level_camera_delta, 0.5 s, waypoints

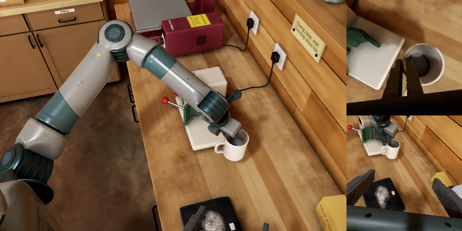R 102 656 257, 35 56 75, 93 -12 -35, 128. L 160 863 651, 29 91 31, 74 0 -67, 9. Camera 1889, -3 76 65, 100 4 0

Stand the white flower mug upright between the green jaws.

R500500500500500500500 L423502529500428501491
